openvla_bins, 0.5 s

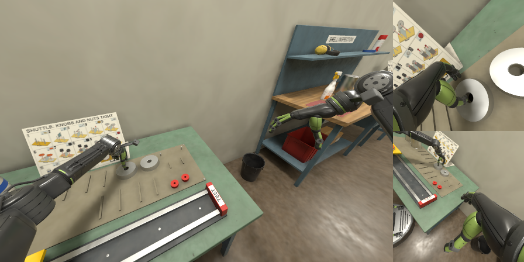R 335 28 458, -17 90 40, -77 -37 52, 96, tips 15 -23 116, 21 117 117, 4 117 119, -13 118 115, -29 114 95. L -416 181 756, -4 88 48, 42 45 -79, 52, tips 15 -14 124, 24 -80 125, 6 -80 125, -10 -40 66, -21 -39 59. Base. Head 0 34. Camera 621, 0 -82 -57

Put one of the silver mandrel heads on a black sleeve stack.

128 128 128 128 128 128 255 128 128 128 128 128 128 128 128 128 128 128 128 128 128 128 129 141 137 128 129 129 138 128 128 128 128 128 128 128 128 128 128 128 128 128 128 128 128 128 128 128 128
